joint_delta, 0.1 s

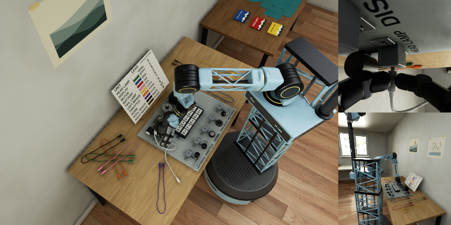R joints 23 76 -20 115 -38 -77 -75, 630 -309 59, 83 6 -55, -3 100 6, 4, tips 0 -17 160, 30 95 177, 0 10 161, -30 94 176. Torso joints 743. Base. Camera 995 439 1657, -27 -45 -85, -86 51 0

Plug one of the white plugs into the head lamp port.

R500502502499499503502496t500518488i500500500m500473480r500499500
